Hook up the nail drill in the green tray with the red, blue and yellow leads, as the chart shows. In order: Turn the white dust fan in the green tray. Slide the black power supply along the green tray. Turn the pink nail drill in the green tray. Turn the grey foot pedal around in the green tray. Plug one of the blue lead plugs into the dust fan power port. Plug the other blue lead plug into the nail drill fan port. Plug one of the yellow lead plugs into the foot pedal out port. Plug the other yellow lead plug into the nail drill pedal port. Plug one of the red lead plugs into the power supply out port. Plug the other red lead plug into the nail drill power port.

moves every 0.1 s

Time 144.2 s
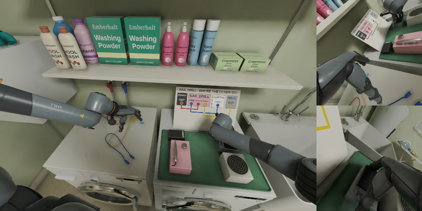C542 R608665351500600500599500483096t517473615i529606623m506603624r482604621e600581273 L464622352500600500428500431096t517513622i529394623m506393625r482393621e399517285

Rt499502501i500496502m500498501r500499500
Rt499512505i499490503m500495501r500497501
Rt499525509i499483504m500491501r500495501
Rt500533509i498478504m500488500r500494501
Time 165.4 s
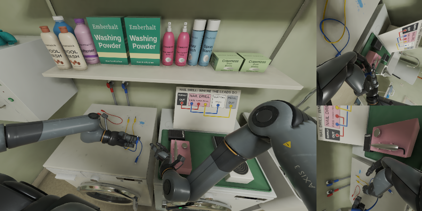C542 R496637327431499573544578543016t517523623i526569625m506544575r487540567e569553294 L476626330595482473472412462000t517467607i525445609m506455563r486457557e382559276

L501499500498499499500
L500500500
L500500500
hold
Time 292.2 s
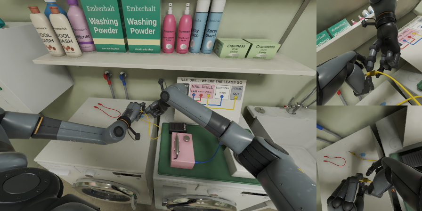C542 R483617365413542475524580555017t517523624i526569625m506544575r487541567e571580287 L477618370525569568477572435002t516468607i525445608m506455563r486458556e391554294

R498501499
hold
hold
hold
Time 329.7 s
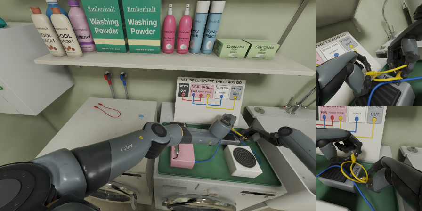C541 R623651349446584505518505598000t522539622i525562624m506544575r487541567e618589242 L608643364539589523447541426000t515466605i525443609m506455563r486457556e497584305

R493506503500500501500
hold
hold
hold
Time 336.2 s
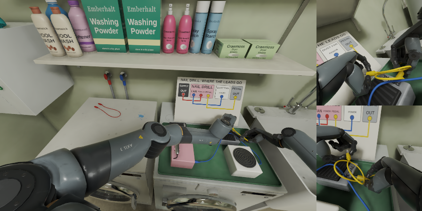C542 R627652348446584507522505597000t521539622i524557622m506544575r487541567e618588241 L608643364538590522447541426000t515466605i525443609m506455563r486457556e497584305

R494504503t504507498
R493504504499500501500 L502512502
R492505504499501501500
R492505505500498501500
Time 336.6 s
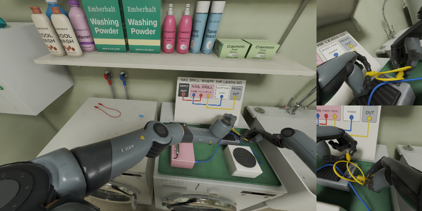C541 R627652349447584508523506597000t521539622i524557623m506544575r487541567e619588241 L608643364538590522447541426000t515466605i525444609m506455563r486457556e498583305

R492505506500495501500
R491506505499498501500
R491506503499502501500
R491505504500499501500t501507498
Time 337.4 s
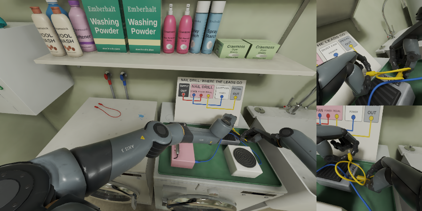C541 R625652349447584508523505597000t521539623i524557622m506544575r487541567e619589240 L608643364538590522447541426000t515466605i525444609m506455563r486457556e498583304

R495505503500498501500t504508497
R495505504
hold
hold
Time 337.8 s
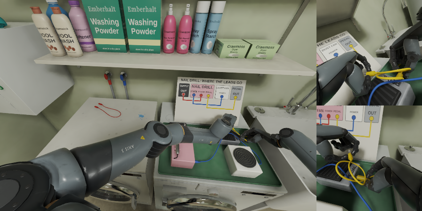C541 R625652349447584508522505598000t522539623i524557623m506544575r487541567e619589241 L608643364538590522447541426000t515466605i525444609m506455563r486457556e498583305

hold
hold
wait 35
R494505503499500501500
R493505503499501501500
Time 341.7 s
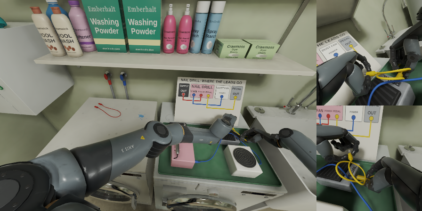C541 R625652349447584508523505597000t522539622i524557623m506544575r487541567e619589240 L608643364538590522447541426000t515466605i525444609m506455563r486457556e498583305

R492505505499499501500
R492505506499496501500
R492505505499498501500
R493505503499501501500
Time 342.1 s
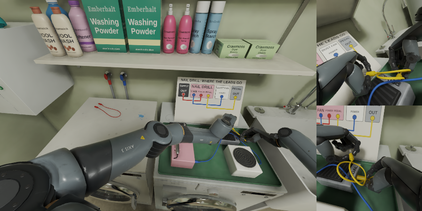C541 R624652349447584507522505597000t521539622i524557623m506544575r487541567e618589241 L608643364538590522447541426000t515466605i525444609m506455563r486457556e498583305

R492505503t501508497
R492506504500498501500
hold
Rt502507498
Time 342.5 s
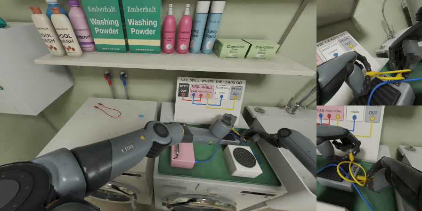C541 R624652349447584508522505597000t521539622i524557623m506544575r487541567e618589241 L608643364538590522447541426000t514466605i525444609m506455563r486457556e498583305

Rt503507498
Rt504507498
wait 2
R497504503 L501510502
R501502502 L500510502
R503501501
R505501501t500508498
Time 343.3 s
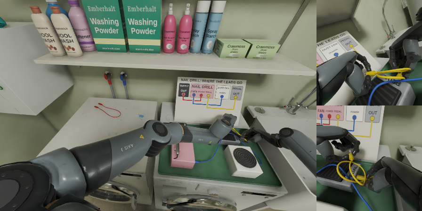C542 R625652348446584507521505598000t522538623i524557623m506544575r487541567e619589240 L608643364538590522447541425000t516466605i525444609m506455563r486457556e497582305

R506501501
R506501501t499508497
R506501500t499508497 L501510502
hold
R506502501 L501510501
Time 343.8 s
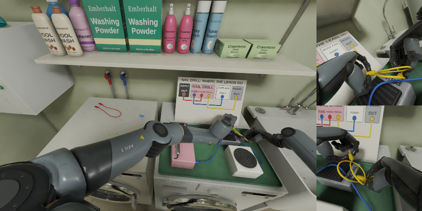C542 R626651348446584507520505598000t520539623i524557623m506544575r487541567e619589240 L608643364539589522448541425000t516466605i525443610m506455563r486457556e498583304

R506502501
hold
Rt496490501i500506502 L501508502e501502498
R504502501t495481501i501513502 L500499502501500499500e496493508
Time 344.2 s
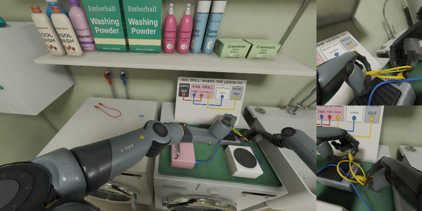C542 R626651348446584507520505598000t520539623i525558623m506544575r487541567e619589240 L608643364539589522448541425000t516466605i525443610m506455563r486457556e498582305

R502502501t496478501i502516502 L499489501e490486517
R498502502t499489500i501510501 L497478500501499499500
R497498501t500498500i500502500 L492473498
R498487500t501503500 L487474493502497499500
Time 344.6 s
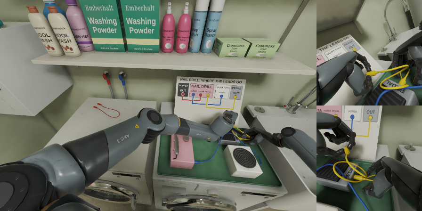C542 R625652348446584506521506598021t516521624i526572625m506544575r487541567e618588239 L606635363539589523449542425001t516467606i525444609m506455563r486457556e491575312

R501477499i500498500 L484477488504495498500
R503471499499500501500i500499500e508485493 L482483484506494497500
R501469498497501502500e509483494 L480486481507493497500
R495468497493504503500e510481494 L479488479507492496500
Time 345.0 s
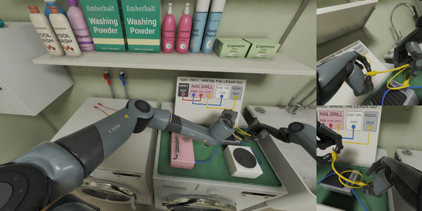C542 R626640347445583505521508597017t517523624i526570625m506544575r487541567e621583237 L598627357540585534457550425001t516467606i525444609m506455563r486457556e482571318

R489468495488507505500 L479488479508492496500e487499506
R486468494486508506500 L478488479508492496500e490500504
R485471494485508507500 L478488480508492496500e491501503
R485472494485508507500 L479489480507492497500e494505501
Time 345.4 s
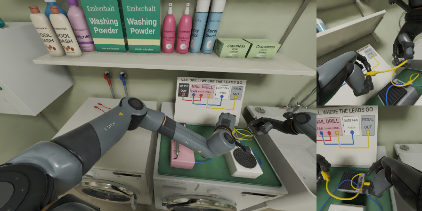C542 R620627345439579496530528591017t517523624i526570625m506544575r487541567e625575236 L590621349540578548469561427001t516467606i525444609m506455563r486457556e477571321

R485472494484508507500 L479489480508492497500e496506500
R485472494484509507500 L479489480508492496500e498504500
R484472494485509507500 L479490480507491496500
R479474493485508507500 L481490482507492497500t502494498i500506497
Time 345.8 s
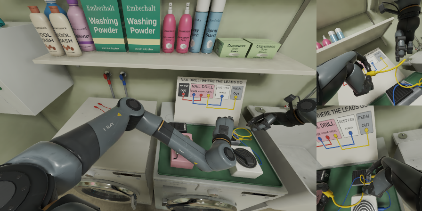C542 R613614342430570488538551577017t517523624i526570625m506544575r487541567e626568238 L581615341538570561482570431001t516467606i525444609m506455563r486457556e475573321

R474477492485507507500 L484492485506494498500
R467483491487507506500 L491496491503496499500
R464489491489506505500 L497499497
R465494492491504504500
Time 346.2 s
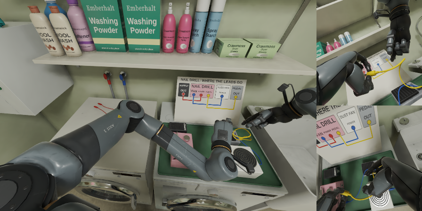C542 R600606338423561483540568561017t517523624i526570625m506544575r487541567e626565238 L576612337536565567487574434001t516467606i525444610m506455563r486457556e475575320

R471496493492503503500
R483498496495502502500
R494499499
hold
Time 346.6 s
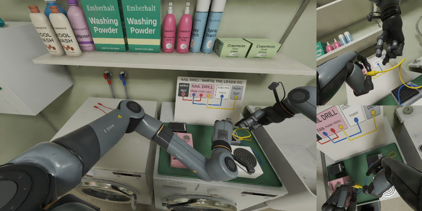C542 R592605335421558481540573555017t517523624i526570625m506544575r487541567e626565239 L576612337536565567487574434001t516467606i525444610m506455563r486457556e475575320

hold
hold
hold
R499500499
R498499498
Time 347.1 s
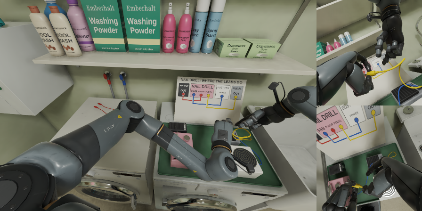C542 R592605335420558481540573555017t517523624i526570625m506544575r487541567e626565239 L576612337536565567487574434001t516467606i525444610m506455563r486457556e475575320

R498498499
hold
hold
R491506497501500501500
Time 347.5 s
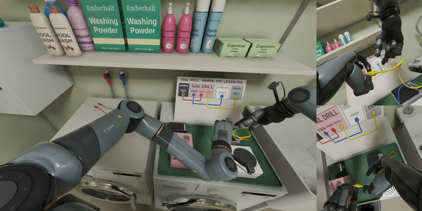C542 R591605335420558481540573555017t517523624i526570625m506544575r487541567e626564239 L576612337536565567487574434001t516467606i525444610m506455563r486457556e475575320

R482511494502500502500
R479512493
R480511494501500501500 Lt502493497
R484510496
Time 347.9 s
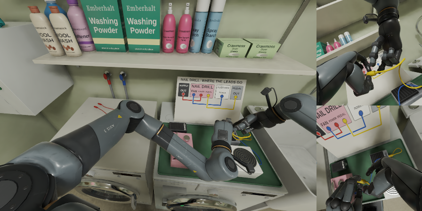C542 R583609333419556482539573556017t517523624i526570625m506544575r487541567e627567236 L576612337536565567487574434001t516467606i525444610m506455563r486457556e475575320

R488508498500500501500
R494504499
hold
hold
hold
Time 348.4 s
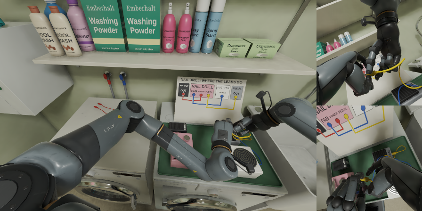C542 R580612332419556482538573556017t517523624i526570625m506544575r487541567e626568236 L576612337536565567487574434001t516467606i525444610m506455563r486457556e475575320

Rt504510501i500495501
Rt504511500i499490497
Rt504512500i499490498
Rt502512498i499490497
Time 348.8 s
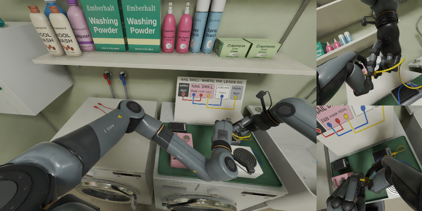C542 R580612332419556482538573556002t521534624i525561624m506544575r487541567e626568236 L576612337536565567487574434001t516467606i525444610m506455563r486457556e475575320

Ri499490497
Rt502515496
Rt503518495
Rt503519494
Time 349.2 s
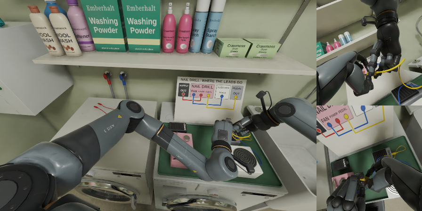C542 R580611332419556482538573556000t521537624i525561624m506544575r487541567e626568236 L576612337536565567487574434001t516467606i525444610m506455563r486457556e475575320

Rt504519493 Li500505497
Rt504519493
Rt505519493i499489496
hold
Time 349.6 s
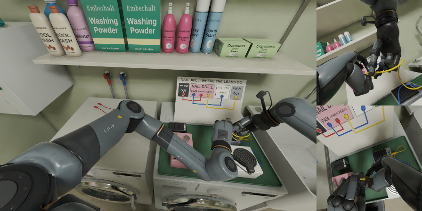C542 R580611332419556482538573556000t521539624i525563624m506544575r487541567e626568236 L576613337536565567487574434001t516467606i525443610m506455563r486457556e475575320

Lt501495498i500504498
Lt500498499i500502499
Lt500501500i500499500
Lt500502500
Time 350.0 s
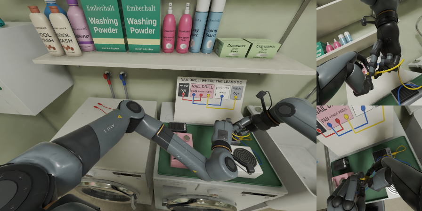C542 R580611332419556482538573556000t522540624i525564624m506544575r487541567e626568236 L576612337536565567487574434002t516467606i525442610m506455563r486457556e475575320

Lt500502500i500498500
Lt500503500i500497500
Lt501507501i501492499m500501504r500501504
Lt501507501i501491499m500500506r500502506
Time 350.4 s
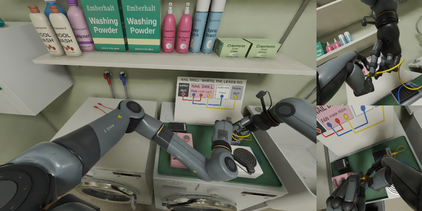C542 R580612332419556482538573556000t523541623i525565624m506544575r487541567e626568236 L576612337536565567487574434009t516472607i525437610m506456565r487458558e475575320

Lt501504501m500500506r500503507
Li500497500m500500506r500501505
Lm500500505r500500504
Lm500500504
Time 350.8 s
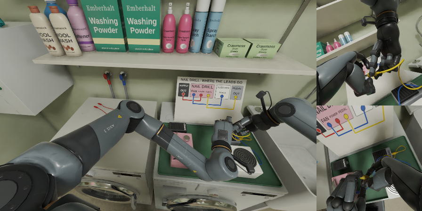C542 R580612332419556482538573556000t523541623i525565624m506544575r487541567e626568236 L576612337536565567487574434014t517475607i526432609m506456573r487460565e475575320

Lr500500502
hold
L498499499m500500501
L492493496
L484488492e489492506
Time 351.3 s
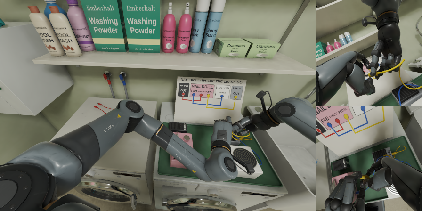C542 R580612332419556482538573556000t523541623i525565624m506544575r487541567e626568236 L575611336536565567487574434014t517475607i526432609m506456575r487460567e474574321

L471491491499497500500e483496506
R498500500500499499500 L462499491497494500500e477503505
R496504502502497498500 L459509494496493500500e476508503
R494508504505495497500 L462517499496494500500e476508502
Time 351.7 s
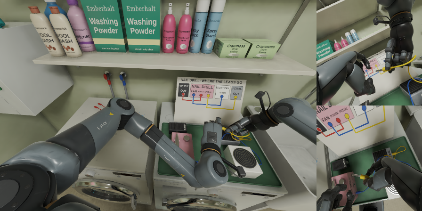C542 R580612332420557481538572558000t523541623i525565624m506544575r487541567e626568236 L561611333532568566492572431014t517475607i526432609m506456575r487460567e465575323

R491513505506493495500 L468522504497494500500
R490515506507491493500 L474523507498495500500
R489515507508491493500 L479523507498496501500
R489516506509491494500 L482520507498497501500
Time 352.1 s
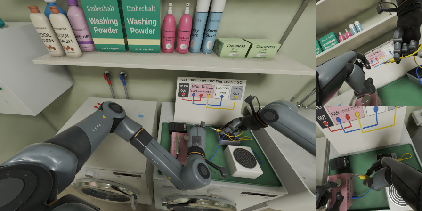C542 R576619335428565478536563569000t523541623i525565624m506544575r487541567e625571239 L549620335527570566496569428014t517475607i526432609m506456575r487460567e456579322

R489517505509491494500 L489512504
R489519504508491493500
R489521504508491493500
R488523503508491494500
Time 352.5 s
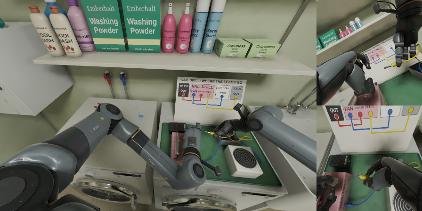C542 R572627337437575477530550581000t523541623i525565624m506544575r487541567e623576240 L546623336526571565497568427014t517475607i526432609m506456575r487460567e454580322

R488524502507492494500
R488523501507493494500
R490521500506493495500e497507501
R492517500505494496500
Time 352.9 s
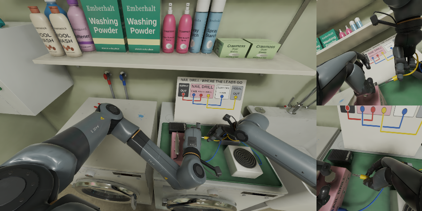C542 R567637337446582478524539589000t523541623i525565624m506544575r487541567e621580241 L546623336526571565497568427014t517475607i526432609m506456575r487460567e454580322

R496509500
hold
R500500500501500500500
hold
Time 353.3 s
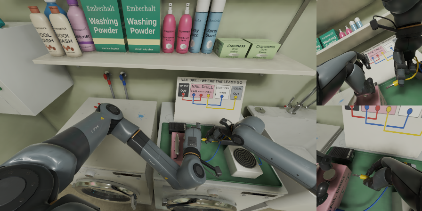C542 R566640337449583479522536590000t523541623i525565624m506544575r487541567e621581241 L546623336526571565497568427014t517475607i526432609m506456575r487460567e454580322

hold
R498512498500499501500 L494503499496500500500e494496502
R495524497501498502500 L488507498492501501500
R491527497501498502500 L484509498491502502500
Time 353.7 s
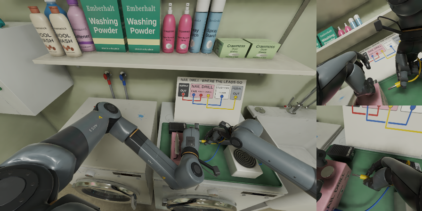C542 R565644337448583479520536591000t523541623i525565624m506544575r487541567e620583241 L543625335526575561496564423014t517475607i526432609m506456575r487460567e451579323

R490522499501499501500 L483510498490502502500
R493512500 L483510498490502502500
L485510499491501502500
L490509499493501501500
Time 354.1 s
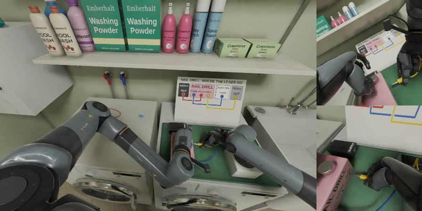C542 R562650337447582479519535592000t523541623i525565624m506544575r487541567e619587241 L537630334525583549492553415014t517475607i526432609m506456575r487460567e443578322

L494509499
L497509500e499500500
L499509500
L500505500
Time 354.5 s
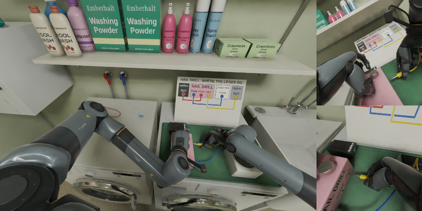C542 R562650336447582479519535592000t523541623i525565624m506544575r487541567e618587241 L535633334525585547492550414014t517475607i526432609m506456575r487460567e441578322

L500502500
hold
hold
R499503501500500501500 L500503500
R497505501501500502500 L500506500t500501501
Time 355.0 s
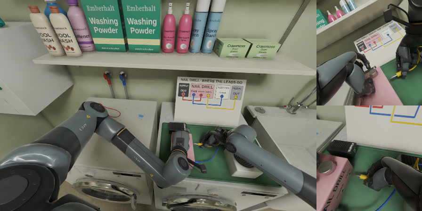C542 R562651337447582479519535592000t523541623i525565624m506544575r487541567e618587241 L535634334525585546492550414013t517474607i526432609m506456575r487460567e441578322

R496504501 L500507501
R495501501500500501500 L500509502500500501500
R495500502 L501509502t501504501
R496501502 L502508502
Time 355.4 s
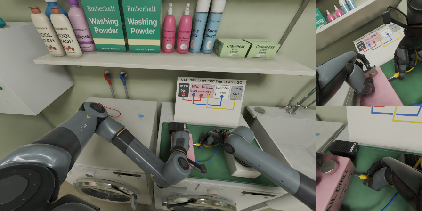C542 R560651337445581480518535592000t523541623i525565624m506544575r487541567e618588242 L535634334525585545491549413011t517472607i526432609m506456575r487460567e441578323

R497501502 Lt501505501
R497500502 L502508502t501506501
R496500502
R497501501 Lt501507502
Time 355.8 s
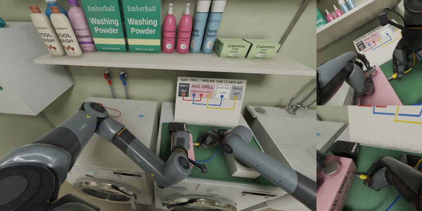C542 R559651337445581480518535592000t523541623i525565624m506544575r487541567e617589243 L536634334525586545491548413012t517472606i526432609m506456575r487460567e441578323

R498501501
R500501501 Lt502508502
Lt502508502
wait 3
R502501501 Lt502508501
